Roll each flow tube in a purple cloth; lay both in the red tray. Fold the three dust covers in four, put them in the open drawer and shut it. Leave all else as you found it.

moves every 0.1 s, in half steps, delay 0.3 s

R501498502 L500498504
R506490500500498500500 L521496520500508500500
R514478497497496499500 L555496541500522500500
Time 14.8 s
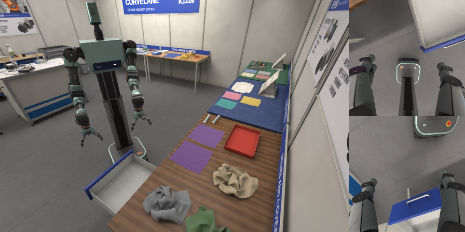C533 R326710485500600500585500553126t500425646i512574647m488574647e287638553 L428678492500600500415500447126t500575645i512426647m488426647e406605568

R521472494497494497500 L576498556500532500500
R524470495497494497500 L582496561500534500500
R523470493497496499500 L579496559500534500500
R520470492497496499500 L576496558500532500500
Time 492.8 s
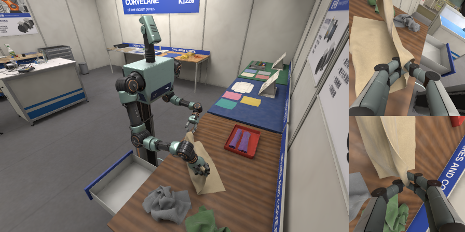C533 R536691393550587505586450511000t500494645i512504646m488504647e442656433 L521693488463550422408467523000t500502645i512496648m488498646e479657580

R529526504495502504500 L526526505509492507500
R529526504495500504500 L526524505508494505500
R527526504495500504500 L524524506507494506500
R526526505497500503500 L523524504507494506500
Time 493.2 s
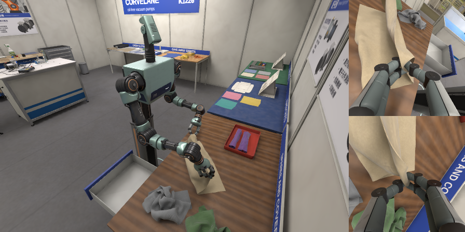C533 R543697394546589502588454512000t500494645i512504646m488504647e451655437 L527699488463553423410460516000t500502645i512496648m488498646e484658579

R526526505497500503500 L523524504506494504500
R527524502495500504500 L523524504506494504500
R525524503495502504500 L523522504507494506500
R524522506497502503500 L521522505507496506500
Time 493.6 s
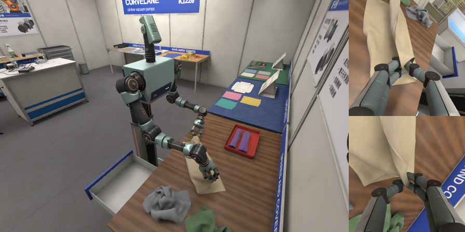C533 R550703395543590499589457514000t500494645i512504646m488504647e458653438 L533705489465555425411455509000t500502645i512496648m488499646e489659578

R514514503 L512514504
hold
hold
hold
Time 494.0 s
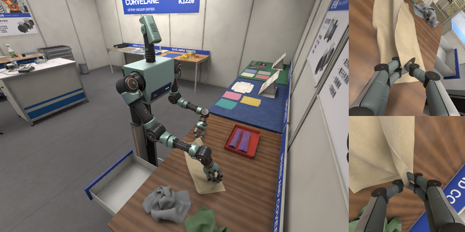C533 R556709395541591496591460514000t500494645i512504646m488504647e464650439 L539711490465557426413451504000t500502645i512496648m488499646e494659576

hold
hold
R499500498 L499498498
hold
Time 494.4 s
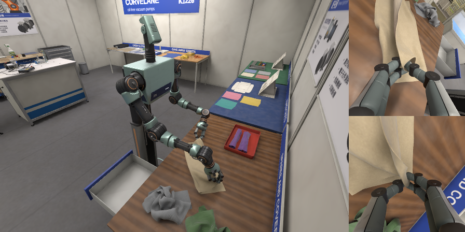C533 R557710395540591496591460514000t500494645i512504646m488504647e465649439 L539711490465557426413451503000t500502645i512496648m488499646e494659576

R499498498
hold
hold
hold
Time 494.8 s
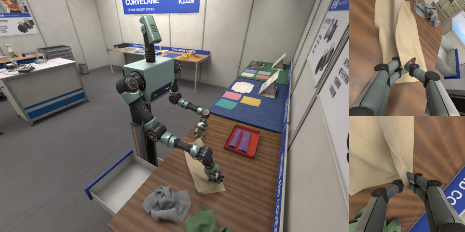C533 R557710395540591496591460514000t500494645i512504646m488504647e465649438 L539711490465557426413451503000t500502645i512496648m488499646e494659575

hold
hold
hold
R505506502499500503500 L503506501503498501500
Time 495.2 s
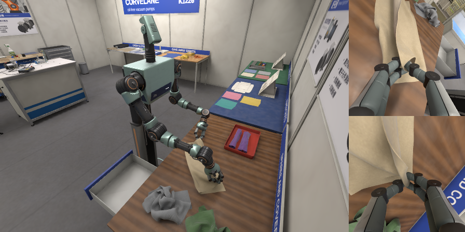C533 R557710395540591496591460514000t500494645i512504646m488504647e465649438 L539711490465557426413451503000t500502645i512496648m488499646e494659575

R511516502497500503500 L510512503504498500500
R515520501 L512516504504498500500
R515520501496500501500 L512516504504498500500
R513518501497500503500 L511514502504498500500
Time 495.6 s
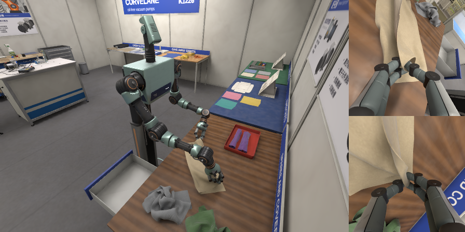C533 R558711395539592496591462514000t500494645i512504646m488504647e466648438 L540713490465558426413451502000t500502645i512496648m488499646e495659575

R513518501 L511514502
R513518501498500501500 L510514505504498500500
R513518501496500501500 L510514505
R507510502 L507508502
